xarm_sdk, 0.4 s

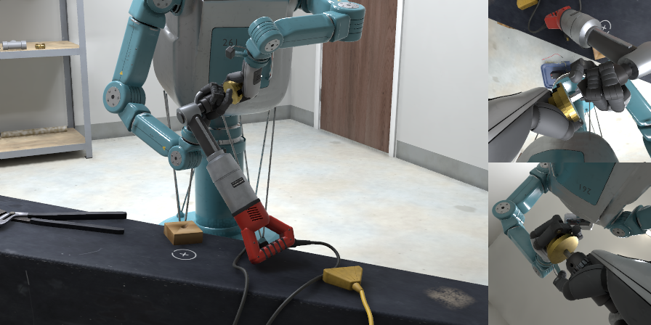R 427 -182 812, 82 20 53, -56 13 82, 0, tips 39 53 107, 19 34 79, 5 36 78. L 315 -121 794, -91 -30 -27, -15 -38 91, 0, tips 33 -54 108, 21 -43 87, 6 -36 67. Camera 1961 -900 1101, -86 43 -27, 45 89 0
right.set_servo_cartesian([427.3, -181.6, 811.6, 56.8, 12.6, 95.3])
right.set_gripper_position(0)
right.move_thumb(39.2, 53.3, 107.1)
right.move_index(19.4, 34.3, 79.2)
right.move_middle(5.1, 36.3, 78.0)
left.set_servo_cartesian([315.5, -121.0, 794.0, 106.7, 17.8, -66.6])
left.set_gripper_position(0)
left.move_thumb(33.1, -54.1, 107.6)
left.move_index(20.9, -43.5, 86.9)
left.move_middle(6.2, -35.7, 66.7)

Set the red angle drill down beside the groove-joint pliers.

right.set_servo_cartesian([429.6, -176.2, 814.9, 62.7, 13.1, 94.2])
right.move_thumb(34.1, 71.9, 98.4)
right.move_index(20.2, 42.3, 51.4)
right.move_middle(7.6, 42.1, 50.6)
left.set_servo_cartesian([314.2, -124.7, 788.8, 114.5, 15.7, -67.6])
left.move_thumb(35.1, -76.7, 91.7)
left.move_index(19.8, -45.2, 50.6)
left.move_middle(6.0, -50.3, 63.7)
